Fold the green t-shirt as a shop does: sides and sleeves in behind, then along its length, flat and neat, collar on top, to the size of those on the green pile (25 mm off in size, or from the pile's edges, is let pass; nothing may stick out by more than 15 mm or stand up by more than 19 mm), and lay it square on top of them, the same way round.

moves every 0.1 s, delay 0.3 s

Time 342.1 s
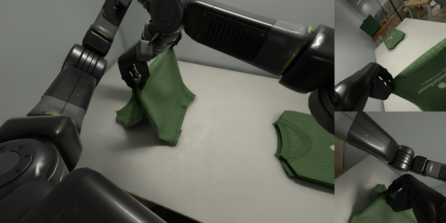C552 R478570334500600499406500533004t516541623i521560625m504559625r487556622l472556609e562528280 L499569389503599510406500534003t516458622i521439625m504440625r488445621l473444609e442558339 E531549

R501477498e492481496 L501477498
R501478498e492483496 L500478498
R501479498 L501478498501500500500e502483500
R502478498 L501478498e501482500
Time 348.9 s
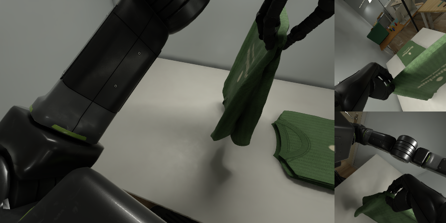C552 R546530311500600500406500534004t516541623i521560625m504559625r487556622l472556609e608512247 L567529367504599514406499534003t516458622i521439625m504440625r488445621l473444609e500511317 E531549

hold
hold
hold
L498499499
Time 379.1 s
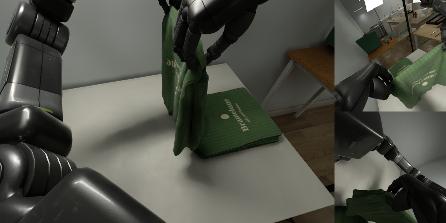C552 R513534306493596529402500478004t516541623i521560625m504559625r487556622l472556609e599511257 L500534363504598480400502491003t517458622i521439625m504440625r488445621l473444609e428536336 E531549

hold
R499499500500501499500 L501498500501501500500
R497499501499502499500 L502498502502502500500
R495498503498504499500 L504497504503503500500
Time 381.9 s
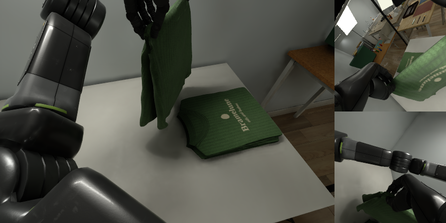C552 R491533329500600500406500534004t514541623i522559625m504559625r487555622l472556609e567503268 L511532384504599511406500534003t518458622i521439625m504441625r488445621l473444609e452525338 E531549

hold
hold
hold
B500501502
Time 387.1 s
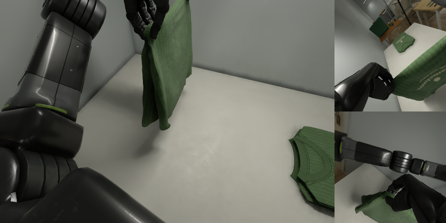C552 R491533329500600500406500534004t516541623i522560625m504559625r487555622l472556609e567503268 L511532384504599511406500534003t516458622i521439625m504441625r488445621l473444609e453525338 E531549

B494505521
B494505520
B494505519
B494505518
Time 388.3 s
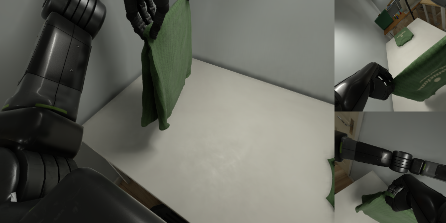C552 R491533329500600500406500534004t516541623i522560625m504559625r487555622l472556609e567503268 L511532384504599511406500534003t516458622i521439625m504440625r488445621l473444609e453525338 E531549

B497503511
B497502510
B497502509
B498502508
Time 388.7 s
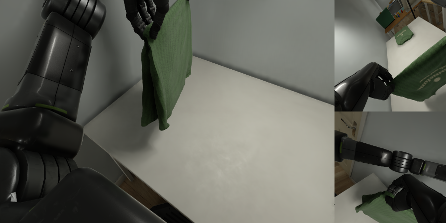C552 R491533329500600500406500534004t517541623i522560625m504559625r487555622l472556609e567503268 L511532384504599511406500534003t516458622i521439625m504440625r488445621l473444609e453525338 E531549

B498502507
B498501506
B498501505
B499501503
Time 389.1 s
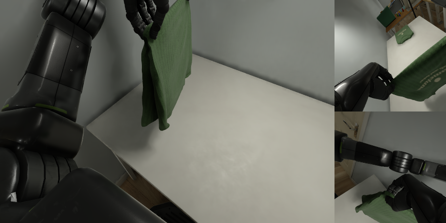C552 R491533329500600500406500534004t517541623i522560625m504559625r487555622l472556609e567503268 L511532384504599511406500534003t516458622i521439625m504440625r488445621l473444609e453525338 E531549

B500501502
hold
hold
hold
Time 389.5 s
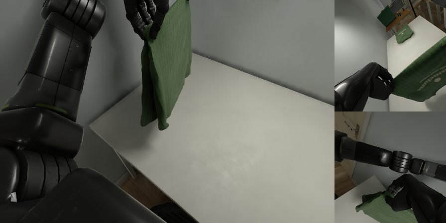C552 R491533329500600501406500534004t517541623i522560625m504559625r487555622l472556609e567503268 L511532384504599511406500534003t516458622i521439625m504440625r488445621l473444609e453525338 E531549

hold
hold
hold
hold
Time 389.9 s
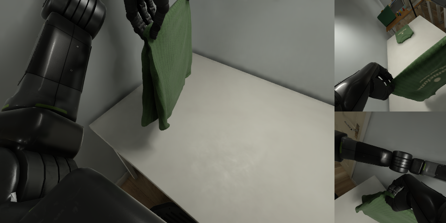C552 R491533329500600500406500534004t517541623i522560625m504559625r487555622l472556609e567503268 L511532384504599511406500534003t516458622i521439625m504440625r488445621l473444609e452525338 E531549

hold
hold
hold
hold
hold
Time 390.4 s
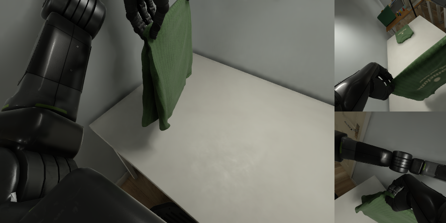C552 R491533329500600500406500534004t517541623i522560625m504559625r487555622l472556609e567503268 L511532384504599511406500534003t516458622i521439625m504440625r488445621l473444609e452525338 E531549

hold
R498500499 L498500499
R495502500 L495502500
R492504501 L492504501
R491505502 L490505501
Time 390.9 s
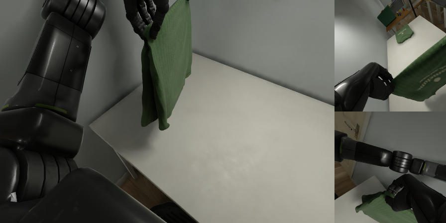C552 R491533329500600500406500534004t517541623i522560625m504559625r487555622l472556609e566503268 L511532384504599511406500534003t516458622i521439625m504440625r488445621l473444609e452525338 E531549

R490507502 L489507502
R490510501 L489509502
R491511501 L491511502
R493511500 L493511501
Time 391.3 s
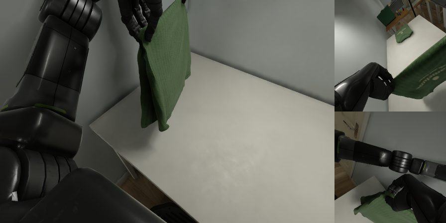C552 R487535330500600500406500534004t517541623i522560625m504559625r487555622l472556609e563504270 L507534385504599511406500534003t516458622i521439625m504440625r488445621l473444609e449528338 E531549

R496511500 L496512499
R500512498 L499512498
R503514497 L502513497500499500500
R505514497e506504501 L504514497
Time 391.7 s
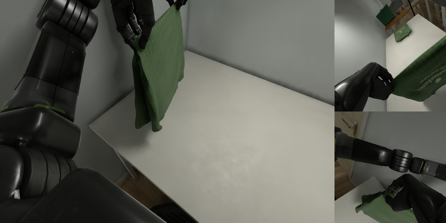C552 R484540331500600500406500534004t517541623i522560625m504559625r487555622l472556609e562507271 L504540386504599511406500534003t516458622i521439625m504440625r488445621l473444609e445531339 E531549

R506513496e507503500 L506513496
R507512495e508502500 L508512496
R509510495 L509509495
R510509495 L510508495
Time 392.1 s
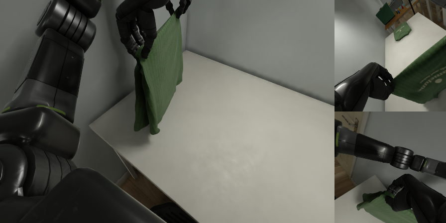C552 R485546330500600500406500534004t517541623i522560625m504559625r487555622l472556609e565508272 L505546386504599510406500534003t516458622i521439625m504440625r488445621l473444609e443535339 E531549

R512508494 L511508494
R513507494 L513507494
R515506493 L514506494
R515506493 L515505493
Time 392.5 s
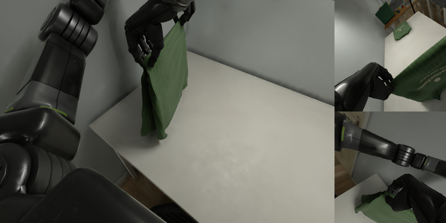C552 R489551329500600501406500534004t517541623i522560625m504559625r487555622l472556609e570509271 L509550385504599511406500534003t516458622i521439625m504440625r488445621l473444609e443538340 E531549

R515505493 L515505493
R514505493 L515506493
R515505493e513501495 L515505493
R516505493e513500494 L516505492
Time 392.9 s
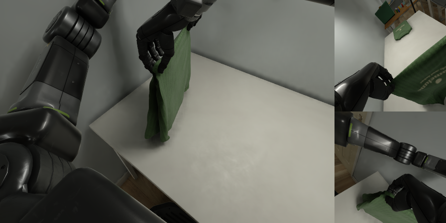C552 R495554327500600501406500534004t517541623i522560625m504559625r487555622l472556609e577511270 L515553383504599510406500534003t516458622i521439625m504440625r488445621l473444609e444540340 E531549

R517504492 L517504492
R517504492 L517504492
R515504493 L515503493
R511505494499499500500 L511505495
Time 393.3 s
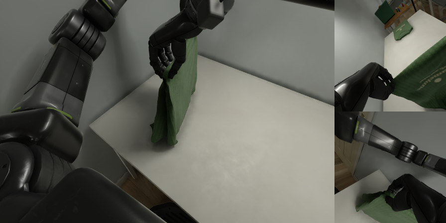C552 R501556325500600501406500534004t517541623i522560625m504559625r487555622l472556609e583511267 L521556380504599510406500533003t516458622i521439625m504440625r488445621l473444609e447541341 E531549

R504508497 L504508497
R497510499 L497510499
R491509501 L491508502
R488505503 L488505503
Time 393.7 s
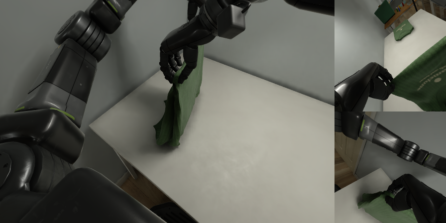C552 R505558323500600500406500534004t517541623i522560625m504559625r487555622l472556609e586512266 L525558379504599510406500534003t516458622i521439625m504440625r488445621l473444609e449542341 E531549

R486503504 L486503504
R485503504 L485503504
R485503503 L485503504
R487504503e490510509 L487503503
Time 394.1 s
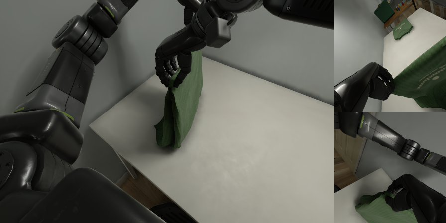C552 R502562325500600500406500533004t517541623i522560625m504559625r487555622l472556609e585514268 L522561380504599511406500534003t516458622i521439625m504440625r488445621l473444609e446544341 E531549

R490506502e493510507 L490505502
R493509501 L493508501
R496510500 L496510500
R498509499 L497509499
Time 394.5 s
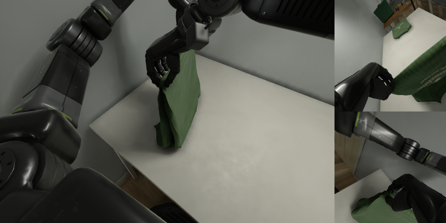C552 R495564327500600499406500533004t517541623i522560625m504559625r487555622l472556609e579517272 L516564382504599511406500534003t516458622i521439625m504440625r488445621l473444609e442546340 E531549

R499508499 L498508499
R499506499 L499506499
hold
R500501498
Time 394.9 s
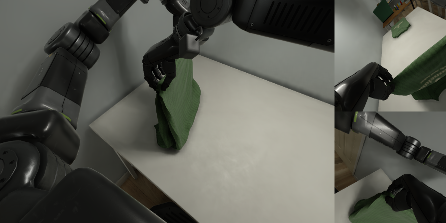C552 R494568327500600500406500533004t517541623i522560625m504559625r487555622l472556609e578519273 L514568383504599510406500534003t516458622i521439625m504440625r488445621l473444609e439548340 E531549

hold
R501499498
hold
hold
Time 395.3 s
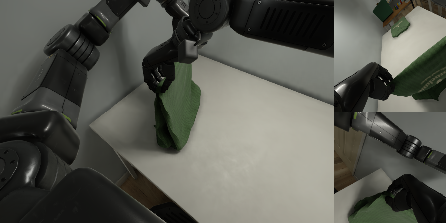C552 R494570327500600500406500533004t517541623i522560625m504559625r487555622l472556609e578520273 L514569383504599510406500534003t516458622i521439625m504440625r488445621l473444609e439548340 E531549

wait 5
R502497498 L503498498
R504496497 L505496497
R507494496 L507494496
R509492495 L509492495
R512490494501501501500 L512490494
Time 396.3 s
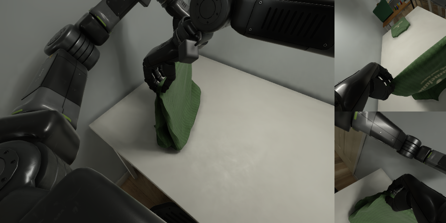C552 R495569327500600500406500533004t517541623i522560625m504559625r487555622l472556609e579519273 L515568382504599510406500534003t516458622i521439625m504440625r488445621l473444609e440548340 E531549

R513489493 L514489494
R515488493 L515488493
R515488493e509492492 L515488493
R515488493e510494492 L514488493500501500500
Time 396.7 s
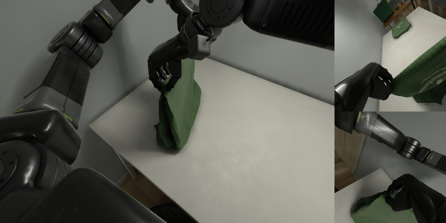C552 R499566325499600501406499534004t517541623i522560625m504559625r487555622l472556609e583518270 L519565381504599510406500534003t516458622i521439625m504440625r488445621l473444609e443547340 E531549

R514488493e509495493 L514488493
R515488493 L515488493500500500500
R515488493 L515488493
R515491492 L516490493
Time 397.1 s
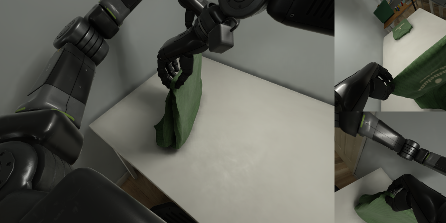C552 R504562324499600501406499534004t517541623i522560625m504559625r487555622l472556609e587516268 L524562379504599510406500534003t516458622i521439625m504440625r488445621l473444609e447545341 E531549

R516493492 L516492493
R518496492 L518495492
R521497491 L520497491
R521498491 L521498491
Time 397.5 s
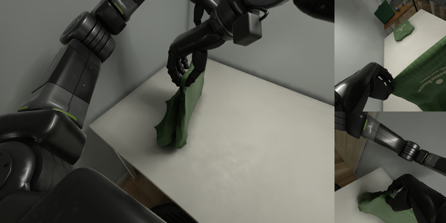C552 R511559321499600501406499534004t517541623i522560625m504559625r487555622l472556609e593516264 L531558377504599510406500534003t516458622i521439625m504440625r488445621l473444609e453542341 E531549

R519498491e512500490 L519498491
R511501494 L512500494
R504503497 L504503497
R495506500 L495505501
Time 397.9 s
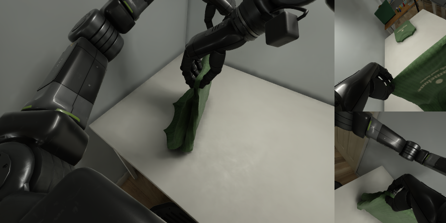C552 R518558319499600501406499534004t517541623i522560625m504559625r487555622l472556609e598517260 L538557374504599510406500534003t516458622i521439625m504440625r488445621l473444609e457541341 E531549

R490508502 L490507503
R486507504 L486506504
R484504505 L484504504
R482501505 L482501505
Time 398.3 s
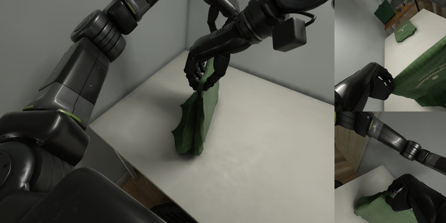C552 R518560318500600500406499534004t517541623i522560625m504559625r487555622l472556609e598517260 L538559374504599510406500534003t516458622i521439625m504440625r488445621l473444609e457542341 E531549

R482501505 L482501505
R482501504e484497510 L482501504
R482501505 L482501505
R482501505 L482501505
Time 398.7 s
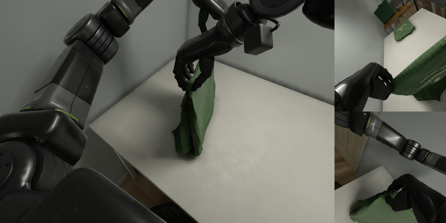C552 R511562321500600500406500534004t517541623i522560625m504559625r487555622l472556609e593517264 L531561377504599510406500534003t516458622i521439625m504440625r488445621l473444609e452544341 E531549

R482502505 L482501505
R482501505 L482501505
R482500505 L482501506
R483501504 L483501505
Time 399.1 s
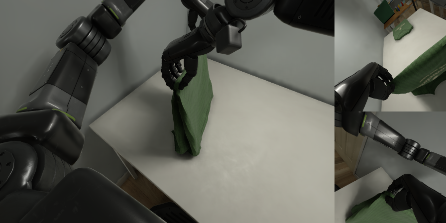C552 R504563324500600500406500534004t517541623i522560625m504559625r487555622l472556609e587517268 L524563379504599510406500534003t516458622i521439625m504440625r488445621l473444609e447545341 E531549

R485502504 L484501504
R487504503e487501506 L487503503
R489505503e488500505 L489506503
R491508502 L492508502
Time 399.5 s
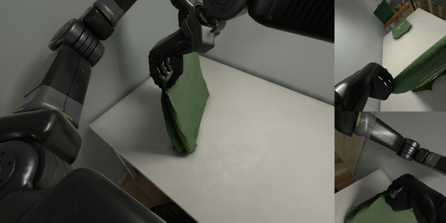C552 R497564326500600500406500534004t517541623i522560625m504559625r487555622l472556609e581518271 L517564382504599510406500534003t516458622i521439625m504440625r488445621l473444609e443546340 E531549

R494509501 L494509501
R496509499 L496508500
R498506499 L498506499
R499503499
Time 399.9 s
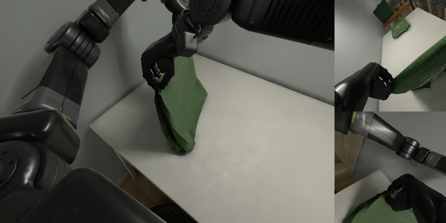C552 R493567328500600500406499534004t517541623i522560625m504559625r487555622l472556609e578518273 L513566383504599510406500534003t516458622i521439625m504440625r488445621l473444609e440547340 E531549

L500500498
hold
hold
hold
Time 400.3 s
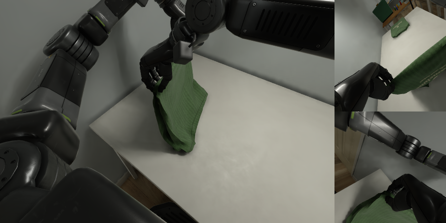C552 R492570328499600500406499534004t517541623i522560625m504559625r487555622l472556609e577520274 L512569383504599510406500534003t516458622i521439625m504440625r488445621l473444609e439549340 E531549

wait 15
R501501498 L501500498
R502503498 L502503498
R503506497 L502506498
R504508497500499499500e502508502 L503508498
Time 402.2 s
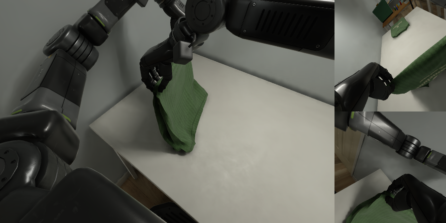C552 R492570328499600500406499534004t517541623i522560625m504559625r487555622l472556609e577520274 L512569383504599510406500534003t516458622i521439625m504440625r488445621l473444609e439549340 E531549

R506511496e505514503 L505510497
R507512496e506515503 L506512496
R507513495e508511500 L507512496
R507512495 L507512496
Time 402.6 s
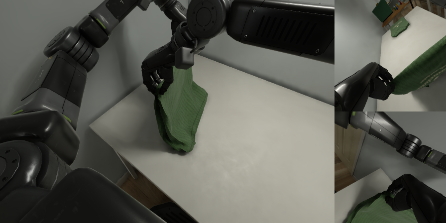C552 R493573328500600500406500534004t517541623i522560625m504559625r487555622l472556609e579523274 L513572383504599510406500534003t516458622i521439625m504440625r488445621l473444609e439550340 E531549

R509512495e509513500 L508512495
R509511496e509517500 L509511495
R509512495e508514500 L509511495
R510511495e509510498 L510511495
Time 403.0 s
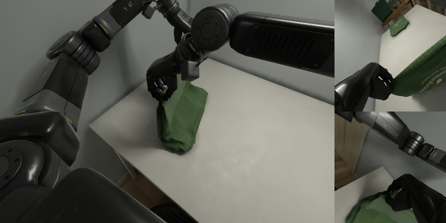C552 R496578326500600500406500533004t517541623i522560625m504559625r487555622l472556609e583527274 L516577382504599510406500534003t516458622i521439625m504440625r488445621l473444609e439553339 E531549

R511510495 L510510495
R511511494 L510511495
R511510495 L511509495
R511510494 L512510494
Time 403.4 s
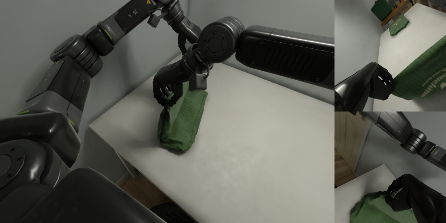C552 R499582325500600500406500534004t517541623i522560625m504559625r487555622l472556609e586531273 L519582381504599510406500534003t516458622i521439625m504440625r488445621l473444609e440555339 E531549

R513510494 L513510494
R513509494 L513509494
R512508495 L512507495
R509506495 L510505495
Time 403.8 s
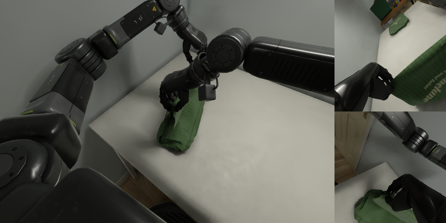C552 R504587323500600500406500534004t517541623i522560625m504559625r487555622l472556609e591534271 L524587379504599510406500534003t516458622i521439625m504440625r488445621l473444609e442557340 E531549

R507504495 L508504496
R506502496 L505502496
L503501497
hold
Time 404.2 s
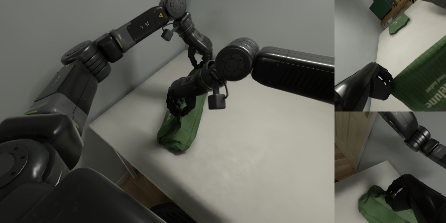C552 R508591322500600500406500534003t517541623i522560625m504559625r487555622l472556609e594536269 L528590378504599510406500534003t516458622i521439625m504440625r488445621l473444609e445558340 E531549

R500499499
hold
L500498499
hold
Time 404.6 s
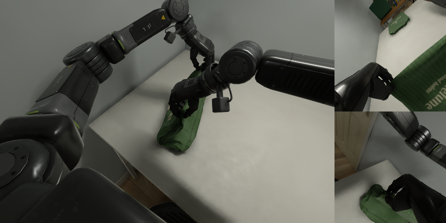C552 R510592321500600500406500533003t517541623i522560625m504559625r487555622l472556609e595536269 L529591377504599510406500534003t516458622i521439625m504440625r488445621l473444609e445559340 E531549

hold
L500498499
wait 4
R498496499 L498496499
R496494500 L495493500
R492490501 L492489501
R490487502e489490505 L490487502
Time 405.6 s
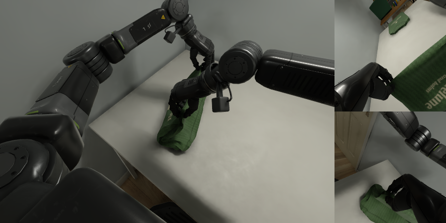C552 R509591322500600500406500533003t517541623i522560625m504559625r487555622l472556609e595536269 L529591377504599510406500534003t516458622i521439625m504440625r488445621l473444609e445559340 E531549

R487483503 L489483503
R487480503 L487480504
R487479503 L487479503500499500500
R489478503 L489478503
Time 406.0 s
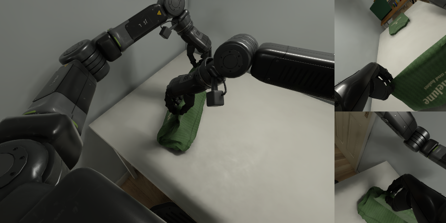C552 R506587323500600500406500533003t517541623i522560625m504559625r487555622l472556609e591533271 L525586379504599510406500534003t516458622i521439625m504440625r488445621l473444609e443557340 E531549

R492478501 L493477501
R495477500 L496477500
R498477499 L498477499
R499477499 L500476499
